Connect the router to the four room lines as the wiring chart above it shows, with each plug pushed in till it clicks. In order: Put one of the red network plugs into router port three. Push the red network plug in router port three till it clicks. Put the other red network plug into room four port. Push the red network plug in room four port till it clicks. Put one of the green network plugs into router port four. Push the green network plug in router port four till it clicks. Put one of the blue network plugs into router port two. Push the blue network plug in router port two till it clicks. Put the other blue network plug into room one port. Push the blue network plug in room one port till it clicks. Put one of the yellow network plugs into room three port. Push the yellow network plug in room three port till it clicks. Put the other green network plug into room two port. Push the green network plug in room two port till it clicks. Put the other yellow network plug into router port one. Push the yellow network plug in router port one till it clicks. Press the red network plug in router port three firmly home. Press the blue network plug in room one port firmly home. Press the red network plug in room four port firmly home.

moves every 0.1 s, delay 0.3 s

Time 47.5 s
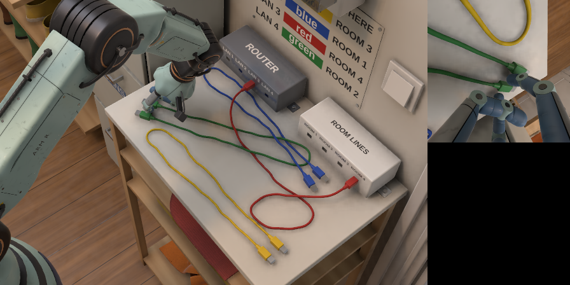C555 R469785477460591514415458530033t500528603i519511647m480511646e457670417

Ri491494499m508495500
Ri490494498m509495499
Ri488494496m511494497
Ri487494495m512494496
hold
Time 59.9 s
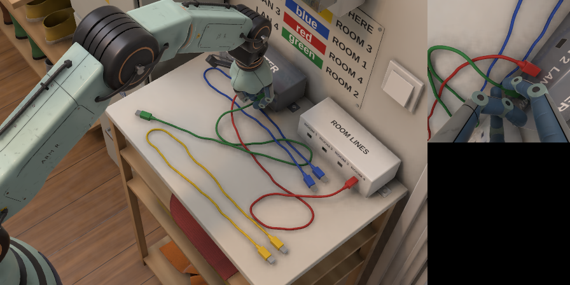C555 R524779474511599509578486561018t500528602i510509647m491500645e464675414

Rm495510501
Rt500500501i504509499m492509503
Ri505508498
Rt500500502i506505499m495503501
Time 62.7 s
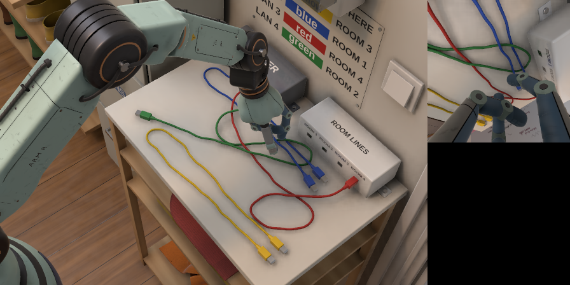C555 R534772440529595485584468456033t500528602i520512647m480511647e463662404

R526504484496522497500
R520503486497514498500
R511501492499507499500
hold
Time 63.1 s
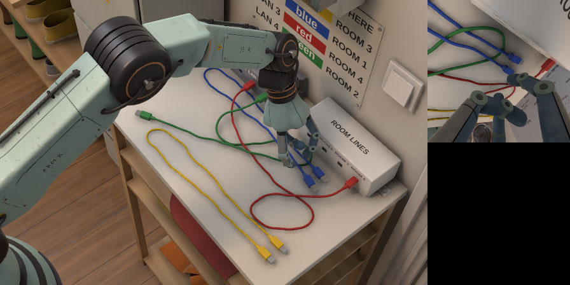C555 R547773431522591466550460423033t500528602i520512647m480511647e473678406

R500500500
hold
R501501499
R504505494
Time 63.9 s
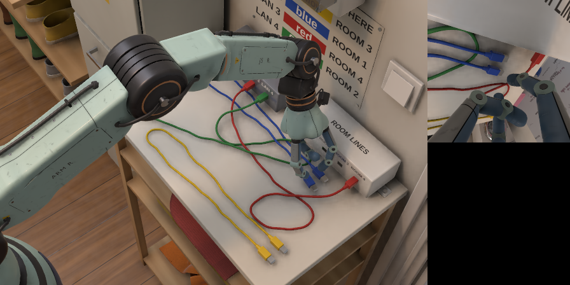C555 R553776426520591463542458420033t500528602i520512647m480511647e476683405

R502518497
R498514505
R494509511
R491505516
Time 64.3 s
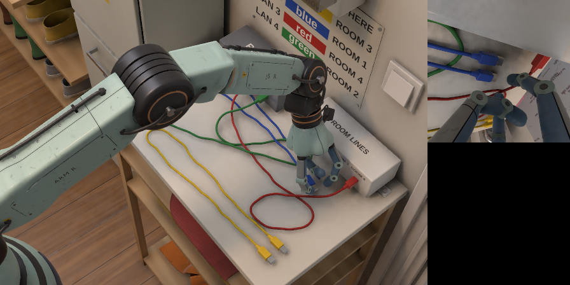C555 R555782422520591463543458420033t500528602i520512647m480511647e478685403

R491502517
R494501512
R497500505
hold
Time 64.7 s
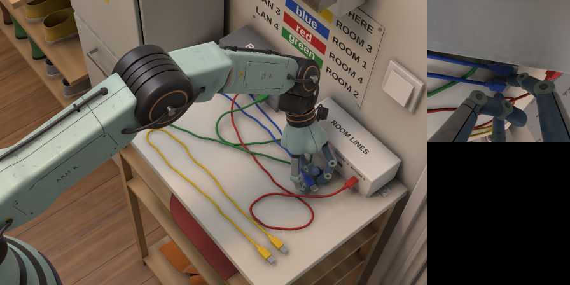C555 R553786427520591463543458420033t500528602i520512647m480511647e478688406

hold
hold
Ri491495499m509495499
hold
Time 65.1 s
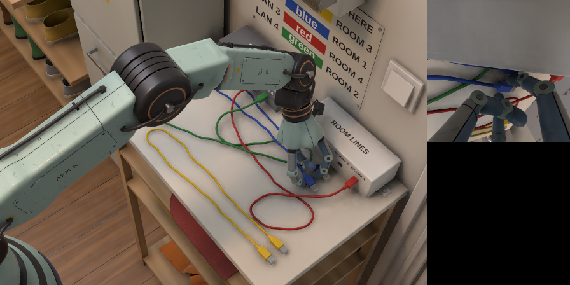C555 R551786429520591463543458420033t500528602i520512647m480511647e477688407

Ri491494499m509495499
Ri490494497m510495497
Ri489494497m511495497
Ri488495496m512496496
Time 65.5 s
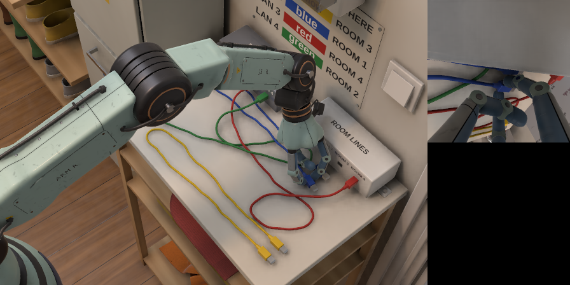C555 R551786429520591463543458420025t500528602i514508647m486508647e477688407

hold
hold
hold
hold
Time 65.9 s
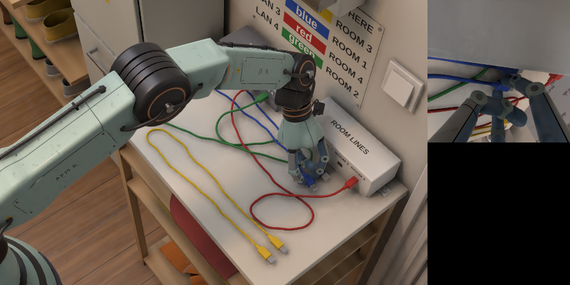C555 R552785429520591463543458420022t500528602i513505648m487505648e477688407

R497490499500497500500
R494478498500492500500
R491476496500486500500
R488482495500480500500
R486487497500477501500
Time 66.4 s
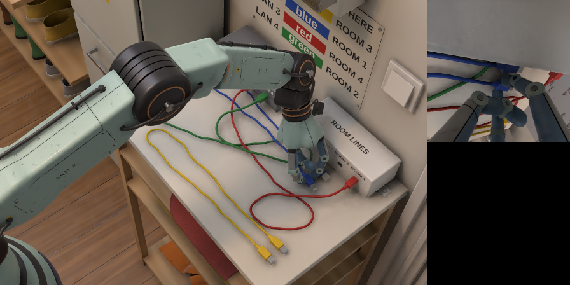C555 R551784429521591463544458421021t500528602i513504648m487504648e476686407

R485490499500477501500
R484493502500478501500
R484495505500478500500
R485497506500477500500
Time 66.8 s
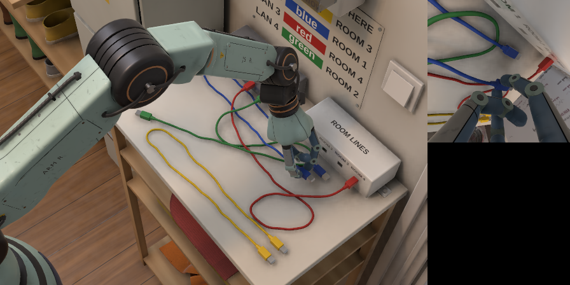C555 R547776427530590470564457436021t500528603i513504648m487504647e470671403

R485498507500478501500
R485499508500478501500
R486500509501477501500
R486500508501477500500
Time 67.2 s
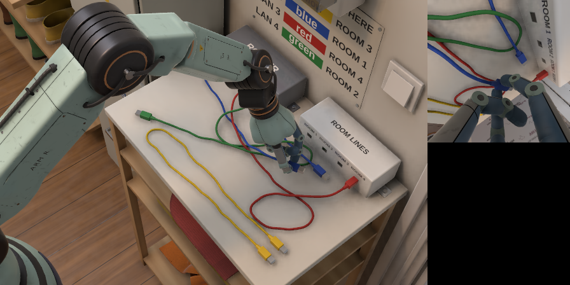C555 R539773430539590483583457465021t500528602i513504648m487504647e463659400

R487499508500478500500
R487499509500477501500
R487500508500477501500
R487500508501478500500
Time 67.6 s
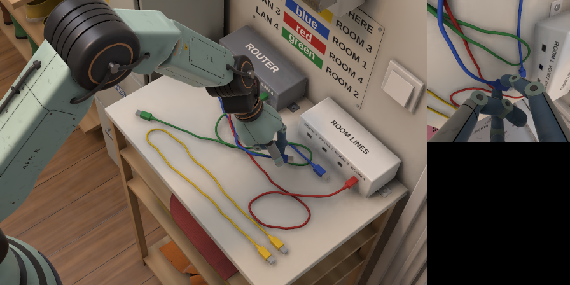C555 R533773434543590497590457495021t500528602i513504648m487504647e459654397

R488500508501478500500
R488500509500477501500
R488500509500477501500
R488500511500478501500
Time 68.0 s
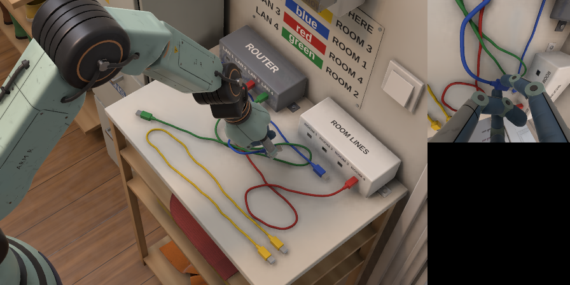C555 R528773438541590510588457522021t500528602i513504648m487504647e457651395

R487500513500479500500
R481501522501480500500
R474501534501482501500
R471501542500484501500
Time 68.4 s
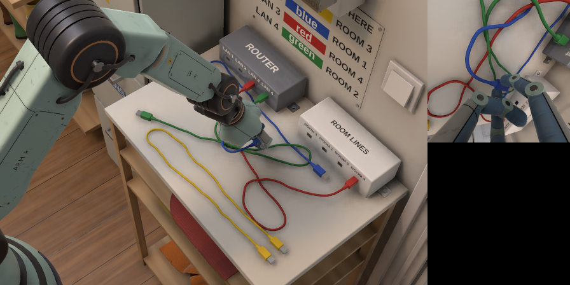C555 R522772443535591524574458552021t500528602i513504648m487504647e456650394

R471501545500486500500
R471501546500488500500
R472501546500489500500
R475502545500497500500
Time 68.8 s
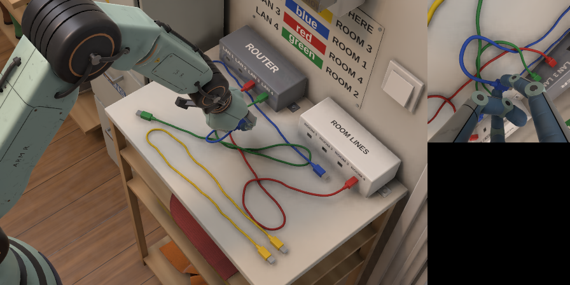C555 R511773458527591532558458569021t500528603i513504648m487504647e453651400

R479503542501507500500
R489505539501514500500
R503510534500518500500
R515512523500517500500
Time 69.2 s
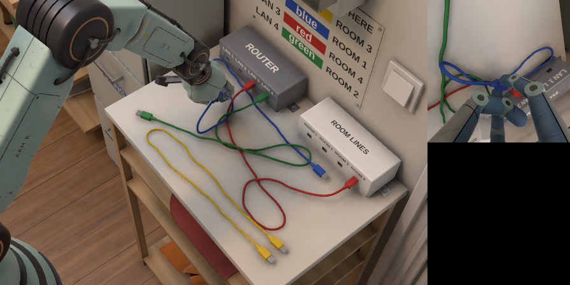C555 R500774478525591534552458574021t500528602i513503648m487504647e449655409

R519511511501513499500
R515507503501509499500
R507503500
hold
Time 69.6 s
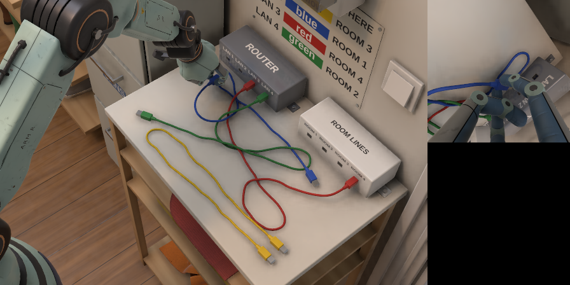C555 R501777490531591528567459562021t500528602i513503648m487504647e449662417

hold
hold
hold
R504499503500502500500
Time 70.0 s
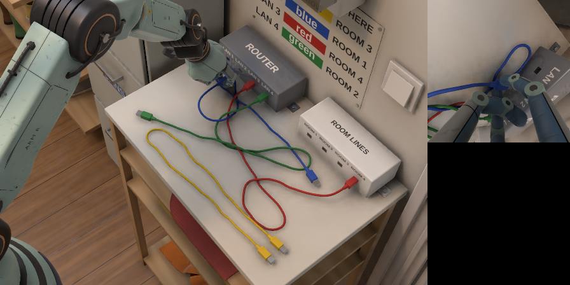C555 R505779490534591526571458556021t500528602i513503648m487504647e450665419

R507498506501505499500
R507497507501506499500
R506497506501505499500
R506498505
R505500503
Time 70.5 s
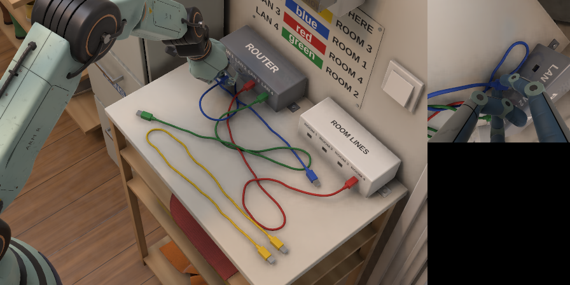C555 R507779491535590525573457553021t500528602i513503648m487504647e450666419

R504500503
R503500502
R502500502
R503500502
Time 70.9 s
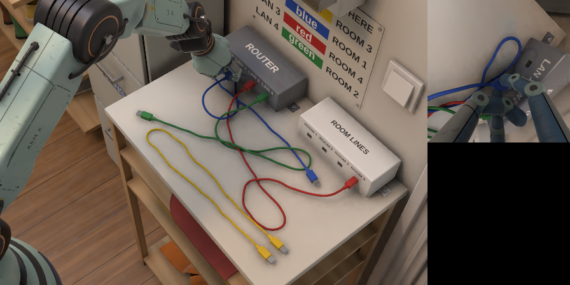C555 R510778494537590524575456550021t500528602i513503648m487504647e451668421

R504501503
R505501504
R506501505
R506501505
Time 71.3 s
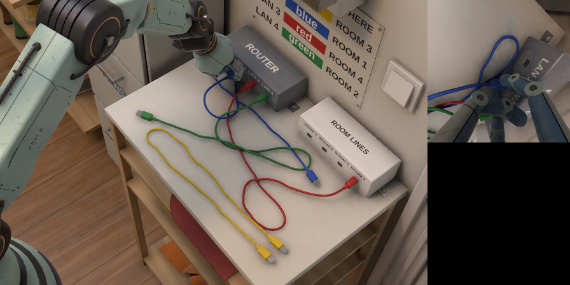C555 R510778494537590524575456550021t500528602i513503648m487504647e451669421

R505501504
hold
R500500500
R498501498
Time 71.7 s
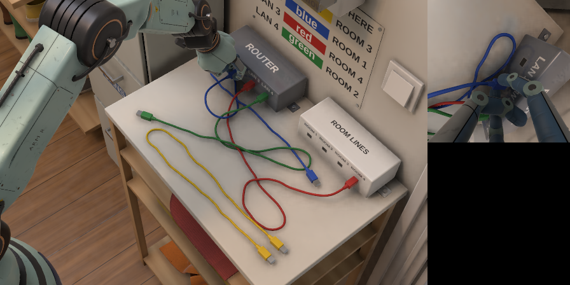C555 R512778496537590524575456550020t500528603i513499647m487500647e452671422

R498501499
hold
R500500500
hold
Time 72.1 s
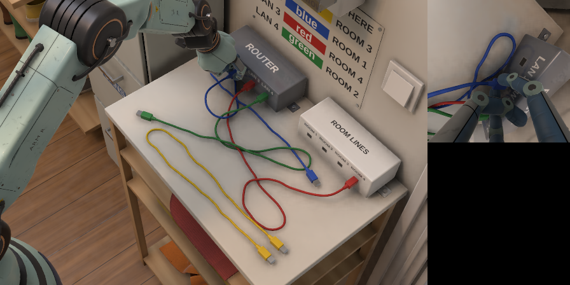C555 R512778495537590524575456550020t500528602i513500647m487501647e452670421

Ri508504500m492504500
Ri507504499m493504499
Ri507504499m493504499
Rt500500498i506505500m495504500
Rt500500497i501505500m499504500
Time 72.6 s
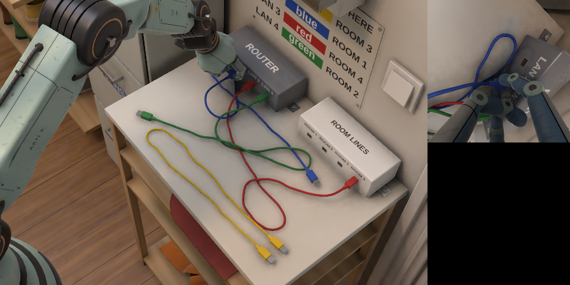C555 R512778495537590524575456550024t500528603i515502647m485503647e452670421

Ri499504501m501503501
Ri497503500m502502500
Rt500500501m502501500
Rm501501500
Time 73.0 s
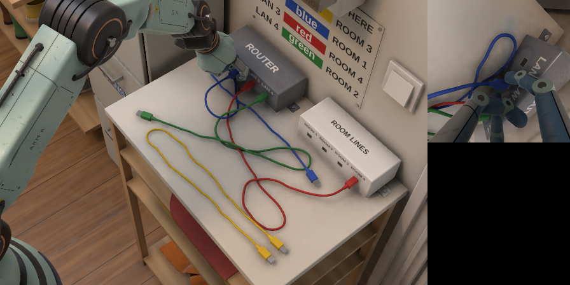C555 R512778495537590524575456550033t500528601i521507646m479508646e452670421

Rt500500502m501501500
hold
Rt500500502
Rt500500501
R500500500499500501500
R498500498496499505500
R497501496494498509500
R496501496492497511500
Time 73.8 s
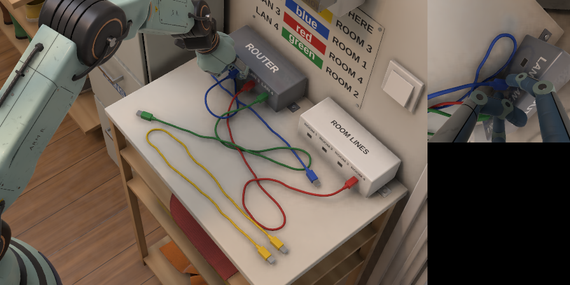C555 R512778495537590524575456550031t500528602i518510647m482511647e452670421

R496501497492496512500
R496500497492496512500
R496501496492497511500
R497501498495498507500
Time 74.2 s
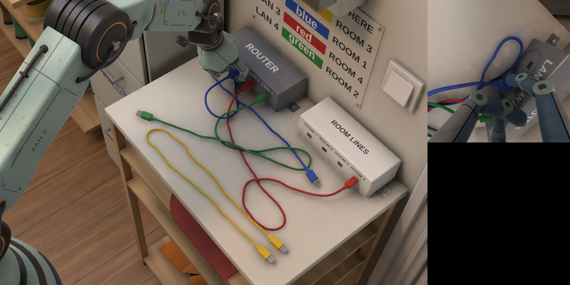C555 R510778494526595517578469555031t500528603i518511647m482511647e454673422

R499500500
hold
hold
Ri492496500m508495500
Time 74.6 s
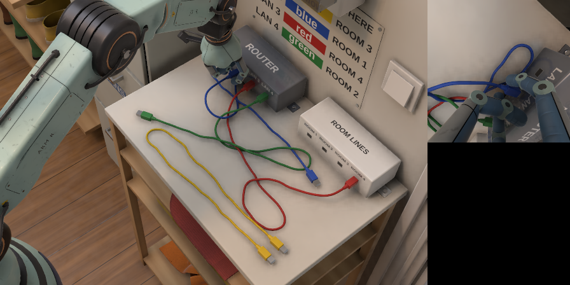C555 R508779492511599509578486561031t500528602i518511647m482511647e456678423

Ri493496501m507496501
Ri493496500m508496500
Ri495497499m505497499
hold
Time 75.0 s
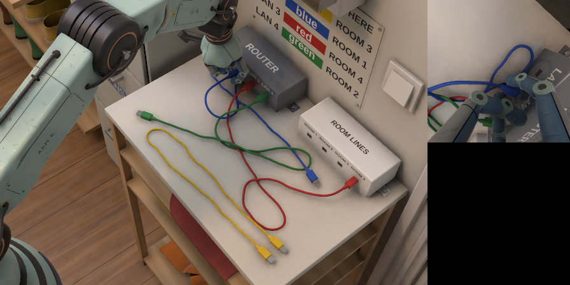C555 R508779492511599508578486561029t500528603i517510647m483510647e456679424

Ri496498499m504498499
Ri495497499m506497498
Ri493496498m507496497
Rt500500499i492496498m508496497
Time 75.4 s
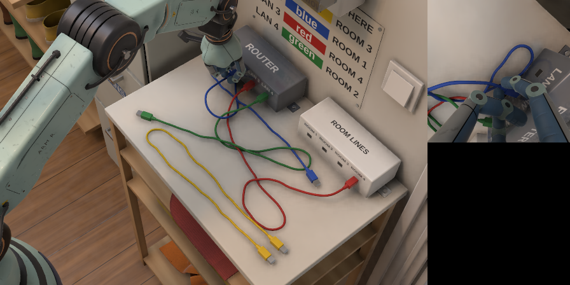C555 R508779492511599508578486561019t500528603i511506647m489506647e456679424

Ri490496496m509496495
Ri490496495m511496495
hold
hold
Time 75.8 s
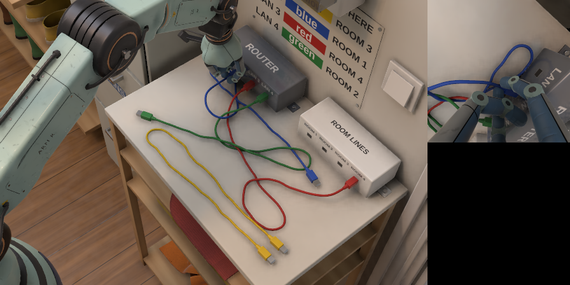C555 R508779493511599508578486561018t500528602i510505648m490505648e456679424

R502500501
R505500503
R506500505
R507500506
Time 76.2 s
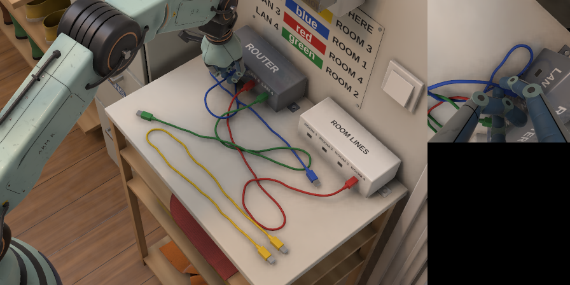C555 R509779493511599508578486561016t500528602i509504648m490503647e457679424

R507500506t500499499i499507500m501507500
R507500505i498513500m502514500
R507499504i500515501m499515501
R507500504t500500501i501515501m498516502
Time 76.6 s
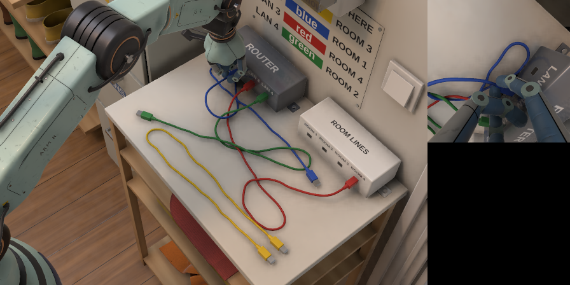C555 R510779494510599508578487561016t500528601i510498646m491498646e457682425

Ri501516503m496517504
Rt500501502i502516505m495518506
hold
Rt500500498i495508502m507495498
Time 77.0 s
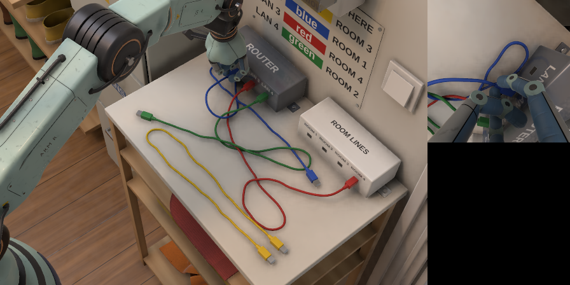C555 R510779494510599508578488561017t500528601i511499644m490499644e458684425

R502501501i489501498m510488496
Ri487496496
Ri487498496m508494497
Rm508497496
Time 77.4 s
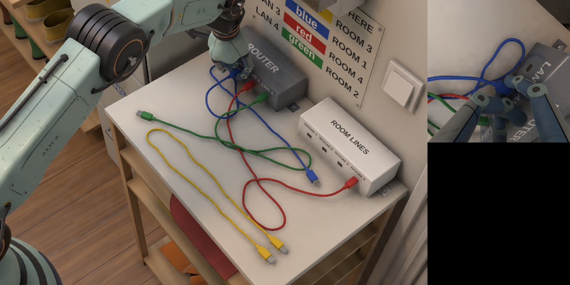C555 R512779496511599509578486561025t500528600i513509649m486509649e458684425

R496500495t500500501i489499496
R491500492
R492500493
hold
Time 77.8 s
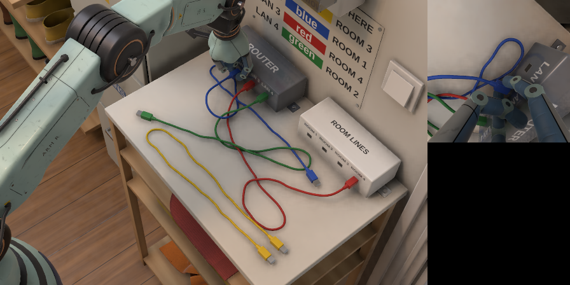C555 R512779496511599509578486561024t500528600i512509650m486508650e458684425

hold
R500500500
hold
hold
